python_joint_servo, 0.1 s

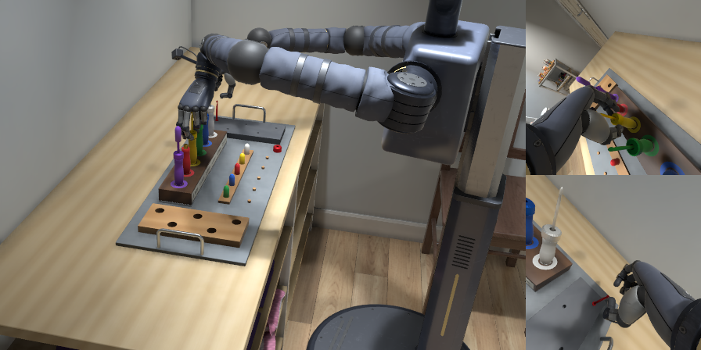R joints 70 37 -72 80 -119 50 -162, 688 -156 101, 11 5 -99, 89 44 12, 13, tips 18 27 106, 17 67 108, 6 43 74, -10 40 66, -22 39 60. L joints 99 13 -111 69 84 -106 140, 601 154 141, -4 0 -100, -3 -100 0, 25, tips 14 -27 124, 24 -67 126, 6 -67 126, -10 -40 66, -21 -39 60. Torso joints 681. Base. Camera -101 1437 854, 31 -81 -50, -92 -39 5
right.servo_j([1.220, 0.647, -1.249, 1.393, -2.076, 0.880, -2.833])
right.gripper.move(0.013)
right.move_thumb(0.018, 0.027, 0.106)
right.move_index(0.017, 0.067, 0.108)
right.move_middle(0.006, 0.043, 0.074)
right.move_ring(-0.010, 0.040, 0.066)
right.move_little(-0.022, 0.039, 0.060)
left.servo_j([1.729, 0.222, -1.929, 1.207, 1.463, -1.858, 2.442])
left.gripper.move(0.025)
left.move_thumb(0.014, -0.027, 0.124)
left.move_index(0.024, -0.067, 0.126)
left.move_middle(0.006, -0.067, 0.126)
left.move_ring(-0.010, -0.040, 0.066)
left.move_little(-0.021, -0.039, 0.060)
torso.move(0.681)
base.move(0.000, 0.000, 0.000)

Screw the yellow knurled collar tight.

right.servo_j([1.220, 0.646, -1.250, 1.393, -2.077, 0.880, -2.832])
right.move_little(-0.021, 0.039, 0.060)
left.servo_j([1.700, 0.119, -1.965, 0.920, 1.672, -1.959, 2.686])
left.move_middle(0.006, -0.066, 0.126)
left.move_ring(-0.010, -0.039, 0.066)
left.move_little(-0.021, -0.039, 0.059)
